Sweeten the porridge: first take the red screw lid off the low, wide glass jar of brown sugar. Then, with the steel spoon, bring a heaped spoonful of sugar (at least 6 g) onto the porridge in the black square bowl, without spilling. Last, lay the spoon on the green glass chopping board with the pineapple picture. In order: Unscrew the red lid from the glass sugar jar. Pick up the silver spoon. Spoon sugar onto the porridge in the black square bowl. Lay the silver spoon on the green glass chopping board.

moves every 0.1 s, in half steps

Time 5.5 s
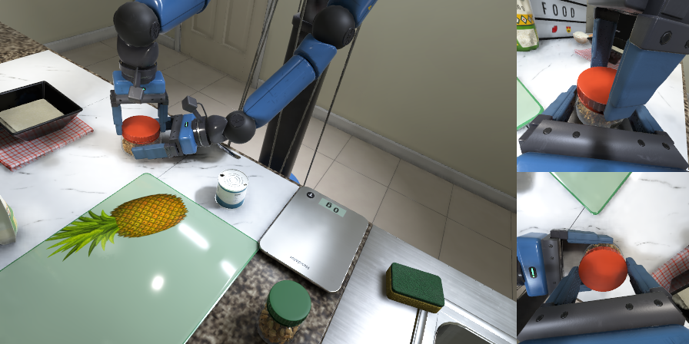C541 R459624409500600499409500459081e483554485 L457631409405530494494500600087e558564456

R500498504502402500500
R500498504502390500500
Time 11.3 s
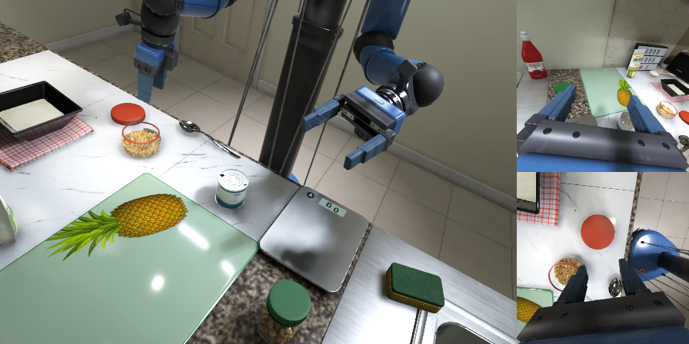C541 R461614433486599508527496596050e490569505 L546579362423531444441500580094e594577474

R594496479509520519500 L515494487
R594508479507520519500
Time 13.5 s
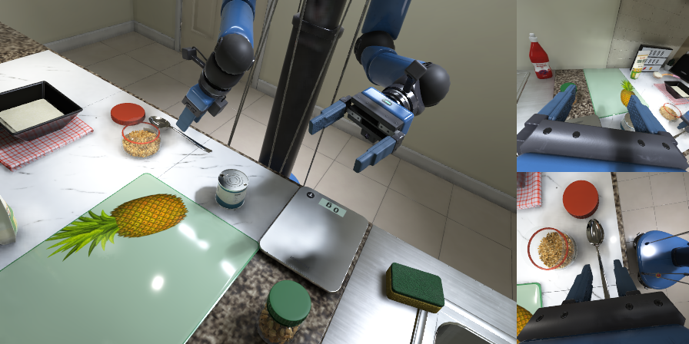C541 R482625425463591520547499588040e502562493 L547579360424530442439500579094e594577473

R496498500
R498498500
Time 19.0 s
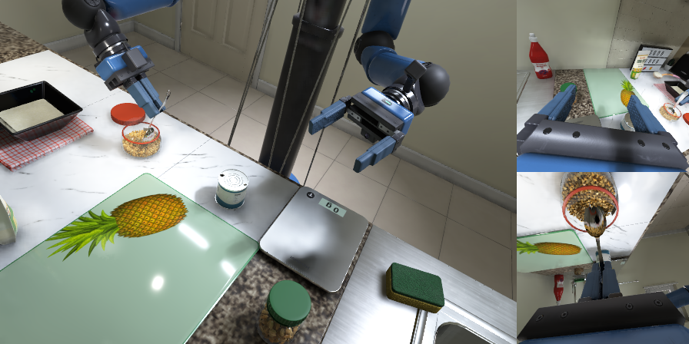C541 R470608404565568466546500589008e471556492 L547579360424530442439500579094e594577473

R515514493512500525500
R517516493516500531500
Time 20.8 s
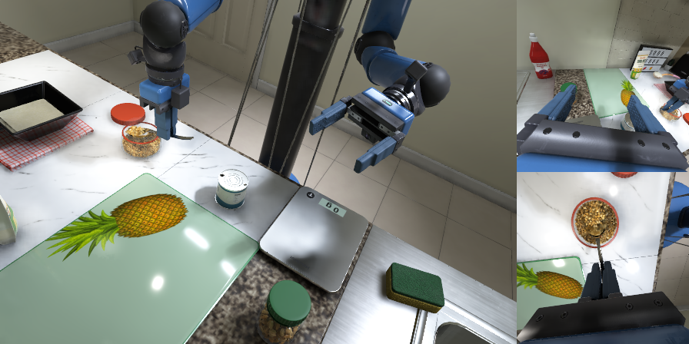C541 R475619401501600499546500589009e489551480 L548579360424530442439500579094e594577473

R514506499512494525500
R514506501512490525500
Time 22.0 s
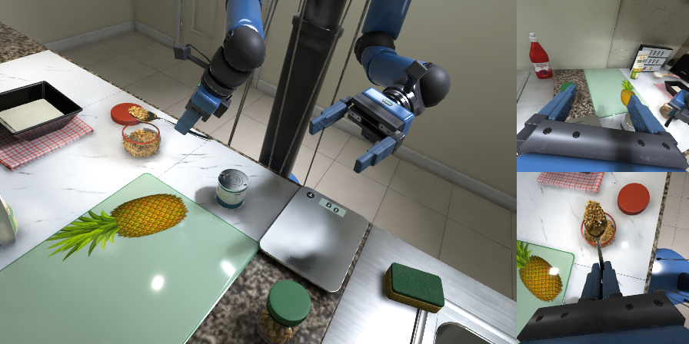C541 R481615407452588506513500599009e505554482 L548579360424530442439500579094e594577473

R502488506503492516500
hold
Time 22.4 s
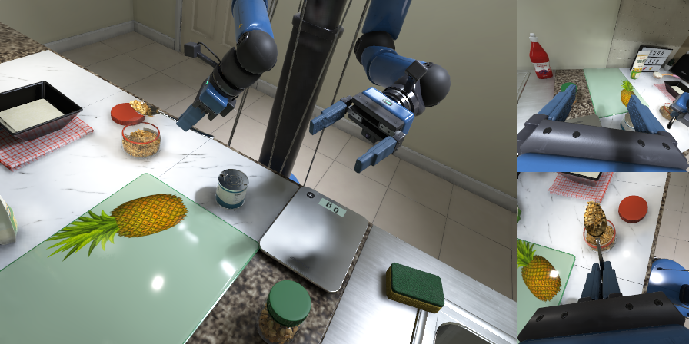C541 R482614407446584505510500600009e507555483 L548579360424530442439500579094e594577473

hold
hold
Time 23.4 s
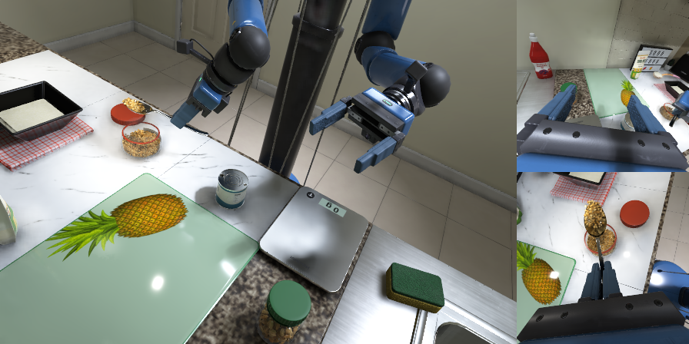C541 R477613408446584504507500600009e504557486 L548579360424530442439500579094e594577473

R429484513500490500500
R419486514500490500500
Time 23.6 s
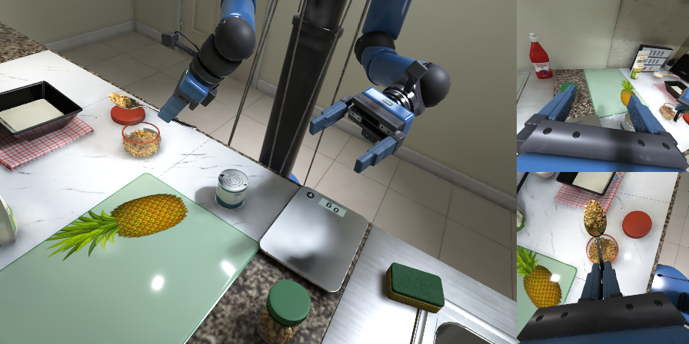C541 R469611410446584502503500600009e501559489 L548579360424530442439500579094e594577473

R415492516500488500500
R413496514500488500500
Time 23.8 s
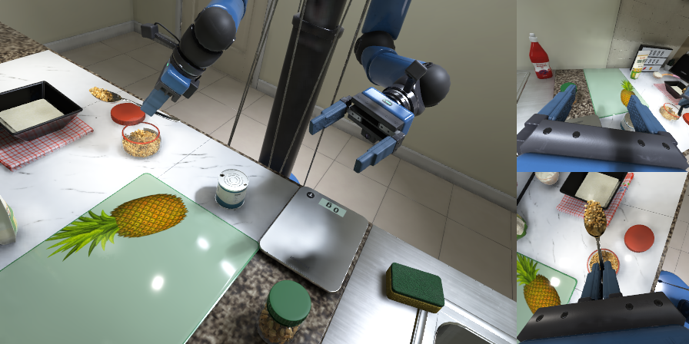C541 R460610411447585499498500600009e497561491 L548579360424530442439500579094e594577473

R413500514500488502500
R413502514500488502500
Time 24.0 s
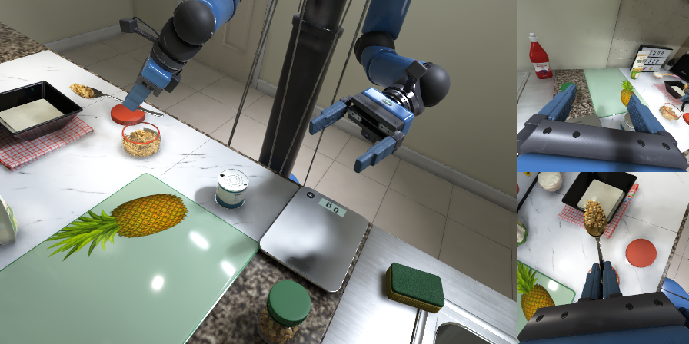C541 R450610413447584497494500600009e493563494 L548579360424530442439500579094e594577473

R415510516500488500500
R417516516500488500500
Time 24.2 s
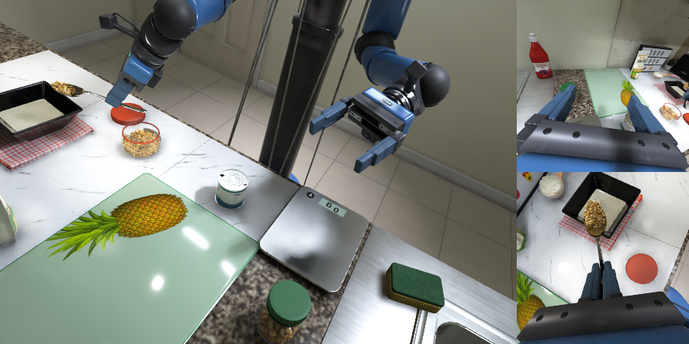C541 R443611414447584495490500600009e490563495 L548579360424530442439500579094e594577473

R421518514498488498500
R427518513494488496500
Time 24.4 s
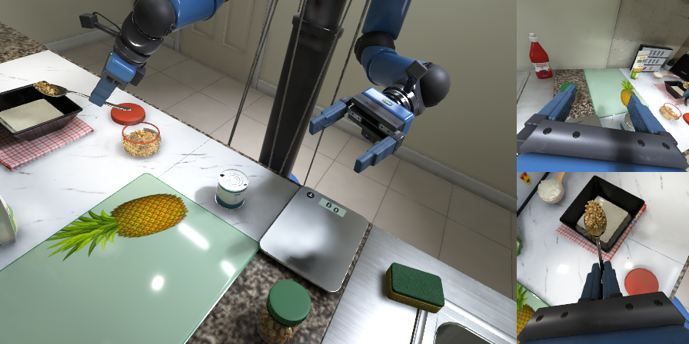C541 R431614416448585492485500599009e486564497 L548579360424530442439500579094e594577473

R445518508487490491500
R464514505481494485500
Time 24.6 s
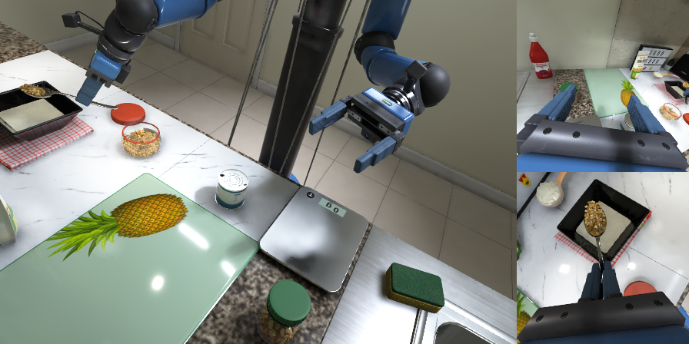C541 R425616417451586486481505598009e483565499 L548579360424530442439500579094e594577473

R482506503474496478500
R496498498466498471500
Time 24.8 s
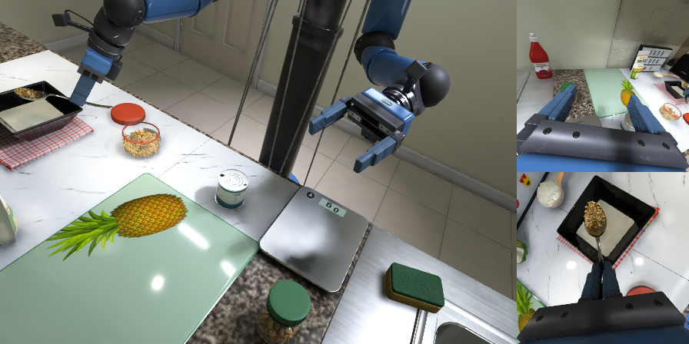C541 R422617417459588477480516597009e481566503 L548579360424530442439500579094e594577473

R504498496462500469500
R506496494460502467500
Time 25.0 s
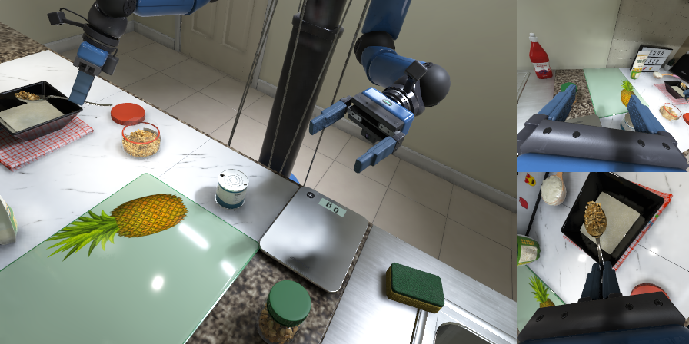C541 R423617416470588464483532593009e480568507 L548579360424530442439500579094e594577473

R506496494460506467500
R504492494460508467500
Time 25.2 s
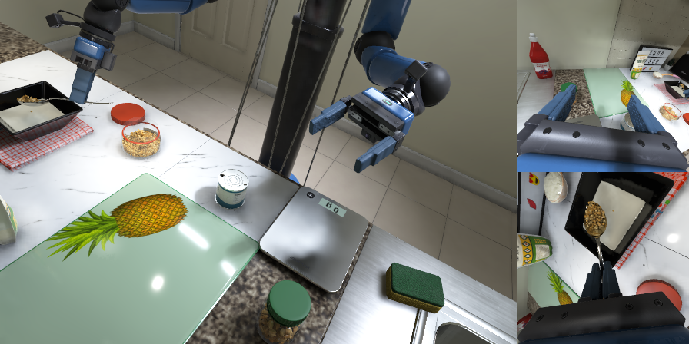C541 R423616416480585452490547587009e479569511 L548579360424530442439500579094e594577473

R502488496460510467500
R502486498462512467500
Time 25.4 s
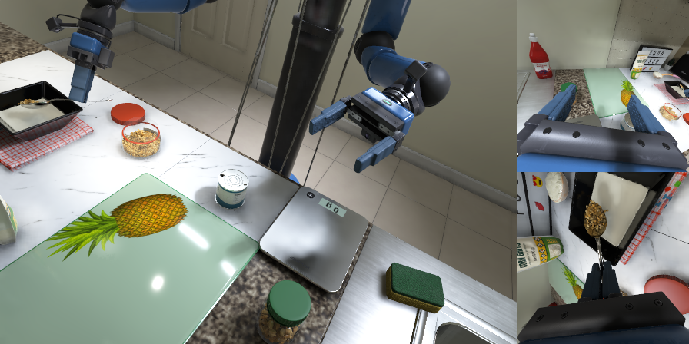C541 R424616415486581443497558582009e479571515 L548579360424530442439500579094e594577473

R498480496462514467500
R496478498462514467500
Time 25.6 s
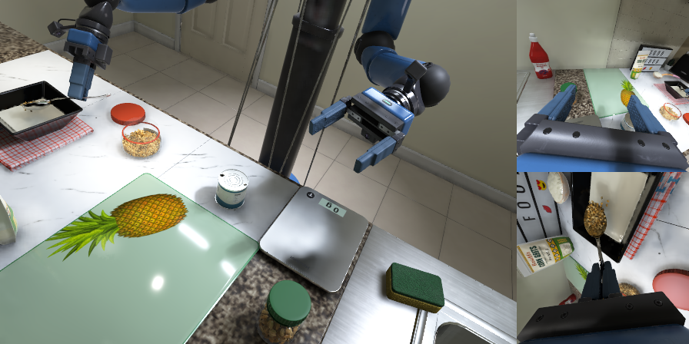C541 R423613415494571430512571570009e478571518 L548579360424530442439500579094e594577473

R494478498462516469500
R494480498462520471500
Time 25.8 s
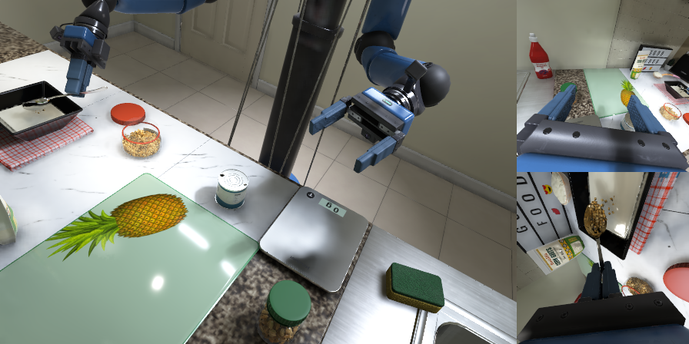C541 R423611415498560420525578558009e479572520 L548579360424530442439500579094e594577473

R496482498462522473500
R498484498462522477500
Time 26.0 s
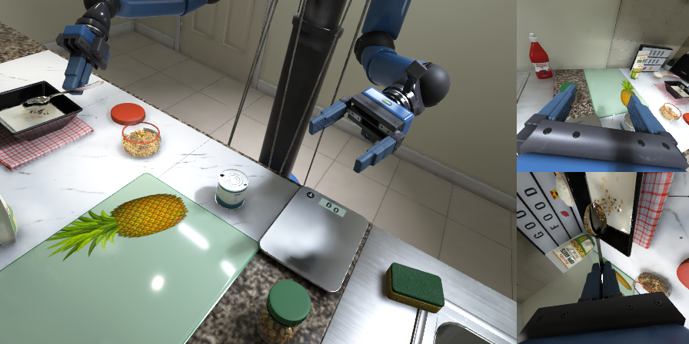C541 R422609414496549413538582544009e480573523 L548579360424530442439500579094e594577473

R498490500463522483500
R498492500469520490500
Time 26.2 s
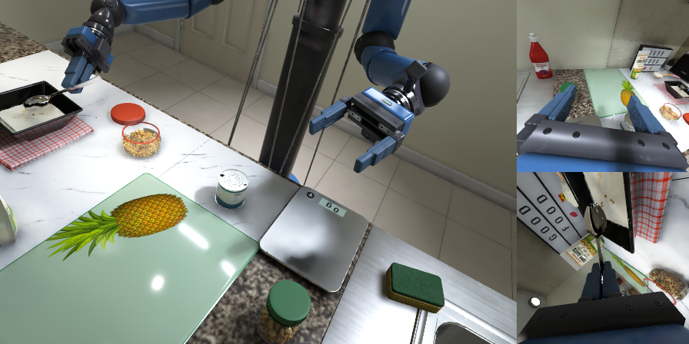C541 R422608414492536407547584529009e482574525 L548579360424530442439500579094e594577473

R500496500478514494500
R500498500486508497500
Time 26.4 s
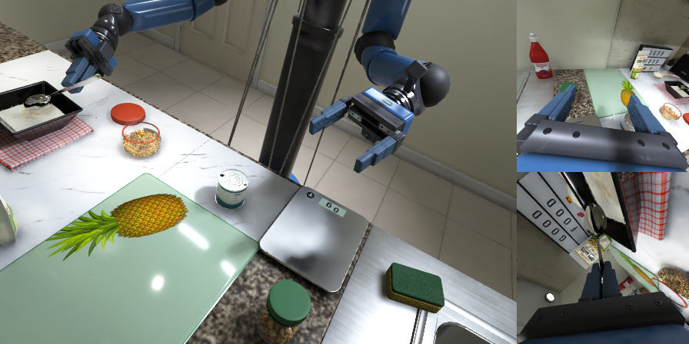C541 R422607414487528405550585518009e484575527 L548579360424530442439500579094e594577473

R500498500492504497500
hold
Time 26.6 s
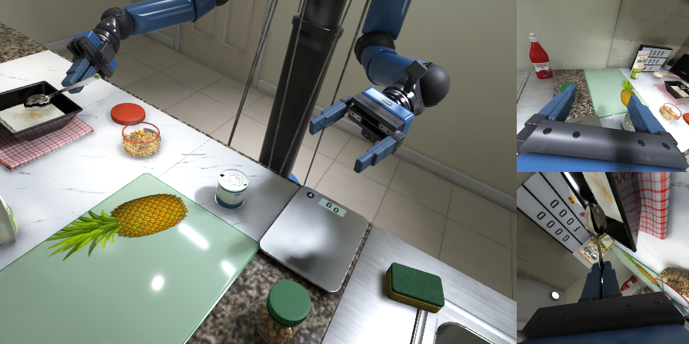C541 R422607414485525404551585515009e484575527 L548579360424530442439500579094e594577473

hold
hold
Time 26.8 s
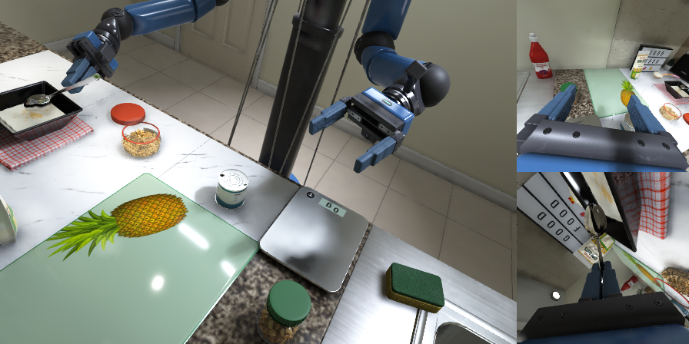C541 R422607414485525404551585514009e484575527 L548579360424530442439500579094e594577473

hold
hold
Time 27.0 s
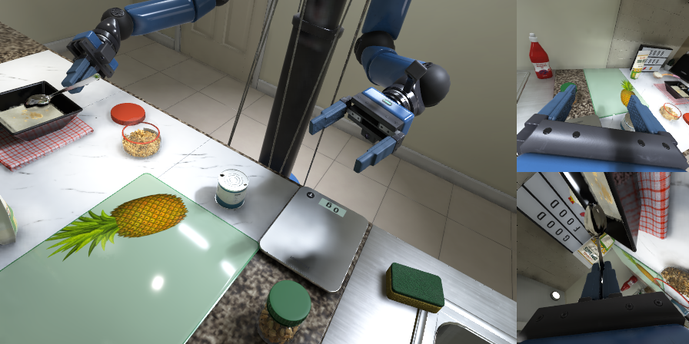C541 R422607414485525404551585515009e484575527 L548579360424530442439500579094e594577473

hold
hold
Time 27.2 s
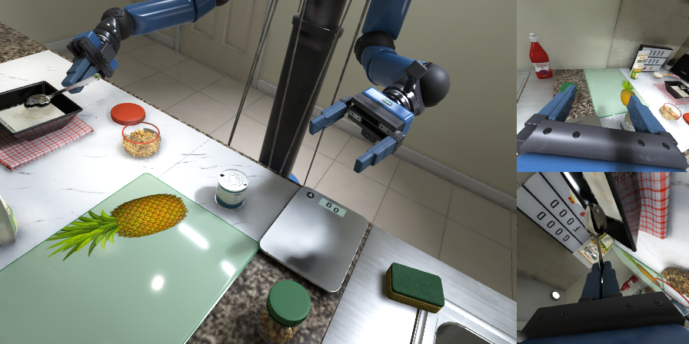C541 R422607414485525404551585515009e484575527 L548579360424530442439500579094e594577473

hold
hold
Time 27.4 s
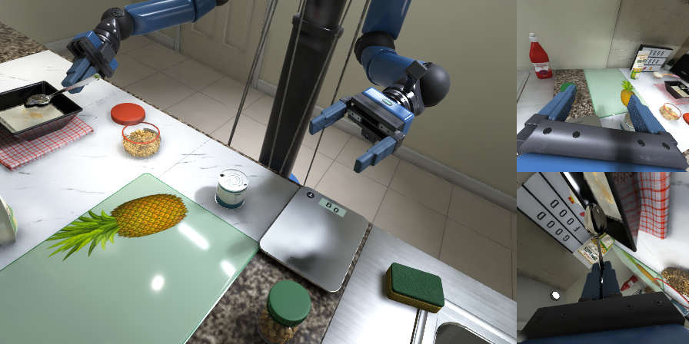C541 R422607414486525404551585515009e484575527 L548579360424530442439500579094e594577473

R502482500500500502500
R504462498502498504500
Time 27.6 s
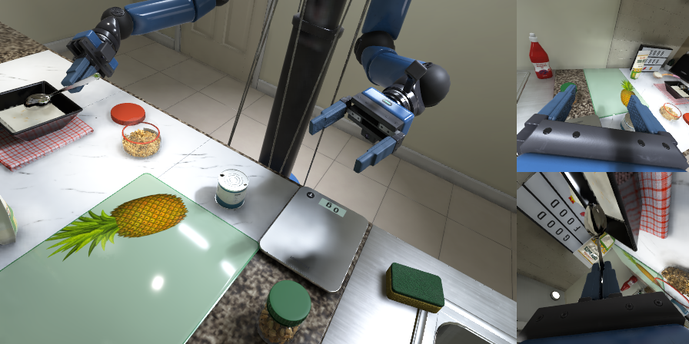C541 R422606414485525404551585515009e485575527 L548579360424530442439500579094e594577473

R512440495509490513500
R521426489516480523500
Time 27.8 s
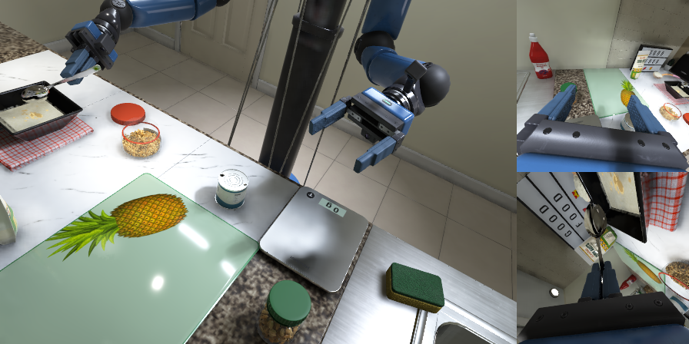C541 R423600414487528405547586519009e485576527 L548579360424530442439500579094e594577473

R531424484526472532500
R537432481531466540500
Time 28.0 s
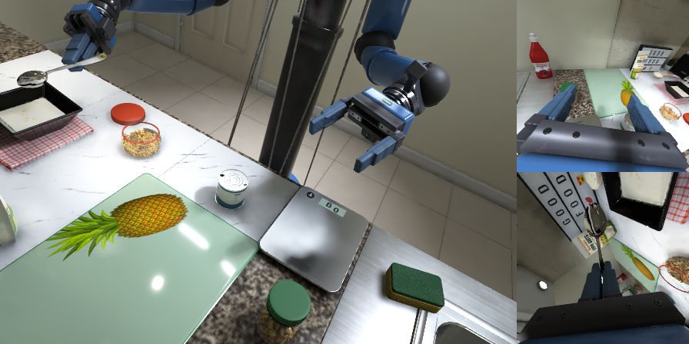C541 R425593413492533406538588527009e484575526 L548579360424530442439500579094e594577473

R540440475533464544500
R544450467535464545500
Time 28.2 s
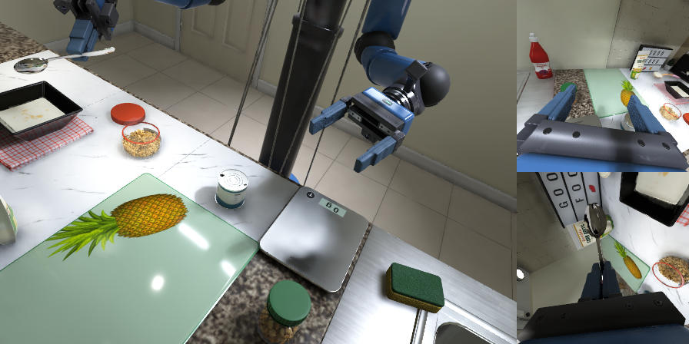C541 R431585409499546411513588546009e482573521 L548579361424530442439500579094e594577473

R545460461535462545500
R545466457535462545500
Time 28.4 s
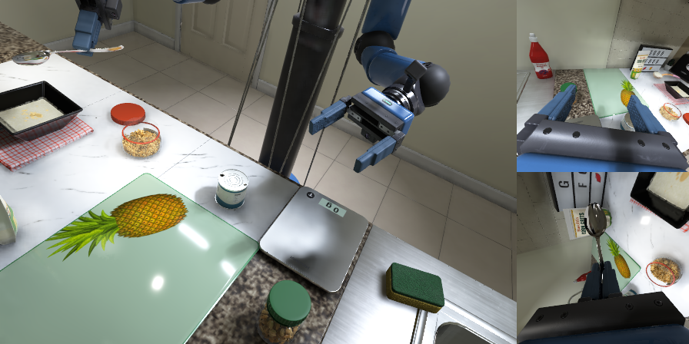C541 R434581406501555417497583555009e479571515 L548579360424530442439500579094e594577473

R545476453535464545500
R546482449535464545500
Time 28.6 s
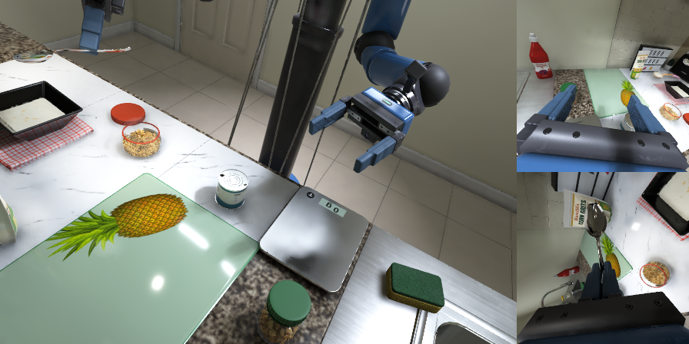C541 R440577400502569427469570565009e478567506 L548579360424530442439500579094e594577473

R544490447535462545500
R542498445535462545500
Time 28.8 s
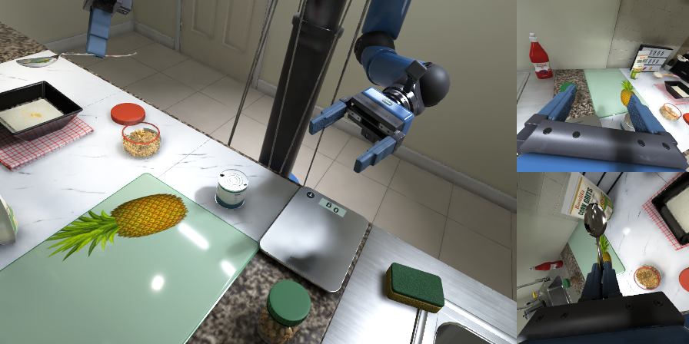C541 R445576394499578437449553567009e478562497 L548579360424530442439500579094e594577473

R540508443535464545500
R536514440533464544500
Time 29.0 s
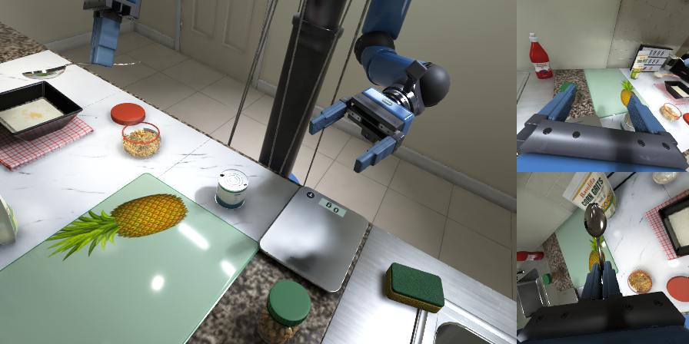C541 R450577388493585448432534565009e480556488 L548579360424530442439500579094e594577473

R537524436529466540500
R539534435526472534500
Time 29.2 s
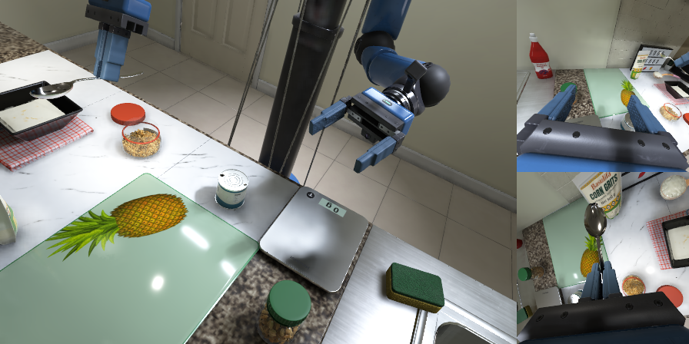C541 R454580381486589457420515558009e483549480 L548579360424530442439500579094e594577473

R541544437516482523500
R540548439507490513500
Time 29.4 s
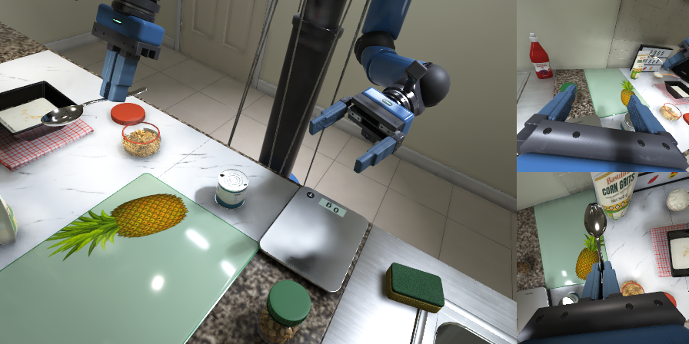C541 R458585373480591463415503552009e486542473 L548579360424530442439500579094e594577473

R534544452502496506500
R522532470
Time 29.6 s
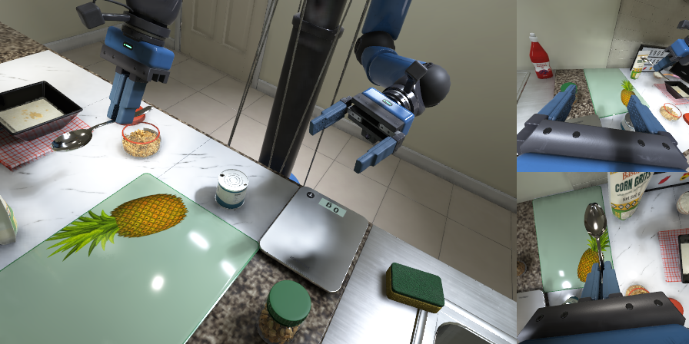C541 R461589369479591464414500550009e488535468 L548579360424530442439500579094e594577473

R511518487
hold
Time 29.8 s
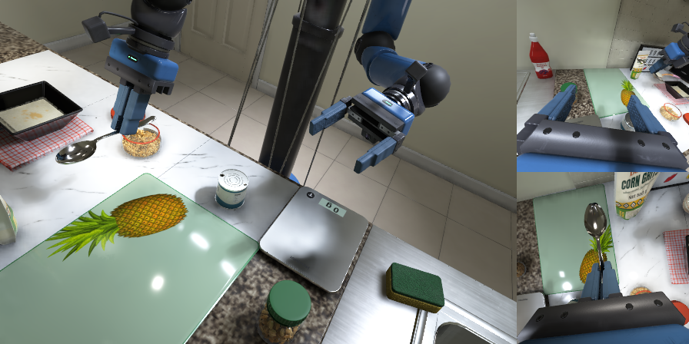C541 R464592366478591464414499550009e489533466 L548579360424530442439500579094e594577473

hold
hold
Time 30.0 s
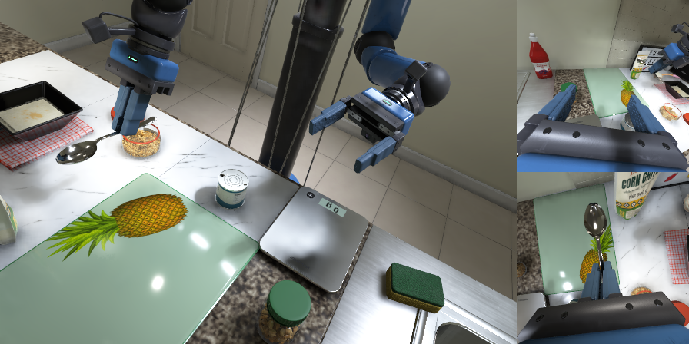C541 R464592366478590463414500551009e489533466 L548579360424530442439500579094e594577473

hold
R500506498 L500506500
